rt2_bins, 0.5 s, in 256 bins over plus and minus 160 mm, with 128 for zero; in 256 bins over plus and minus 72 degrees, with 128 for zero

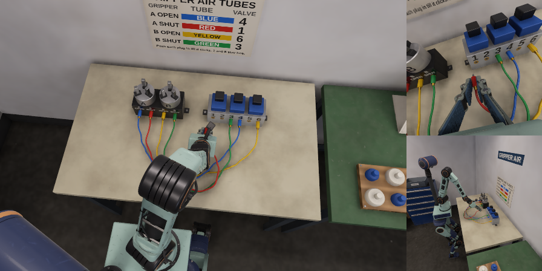R 483 -114 84, 66 -3 -75, -5 -100 0, 13. Base. Camera 13 -144 1186, 38 3 -92, 11 -99 1

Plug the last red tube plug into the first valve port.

0 143 114 114 128 124 133 255 128 128 128
